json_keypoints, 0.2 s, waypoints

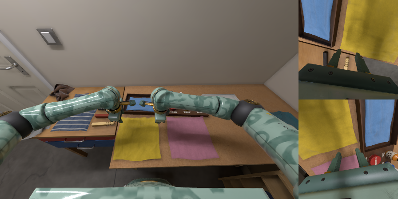R 436 -51 99, 19 -1 -98, 98 -1 19, 44. L 440 160 99, 18 0 -98, -98 2 -18, 44. Base. Head 0 49. Camera 137 0 593, 66 0 -75, 0 -100 0
{"right": {"points": [413.2, -50.6, 216.8, 404.2, -50.9, 92.8, 467.4, -51.6, 105.0]}, "left": {"points": [417.8, 160.6, 216.6, 408.1, 160.8, 92.8, 471.4, 159.7, 104.6]}, "base": [0.0, 0.0, 0.000], "head": [0.001, 0.848]}

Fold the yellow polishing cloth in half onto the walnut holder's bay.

{"right": {"points": [392.0, -43.9, 210.0, 372.3, -44.4, 87.3, 436.3, -44.0, 93.9]}, "left": {"points": [393.7, 166.5, 210.8, 373.2, 166.5, 88.3, 437.2, 166.0, 94.4]}, "base": [0.0, -0.1, 0.000]}
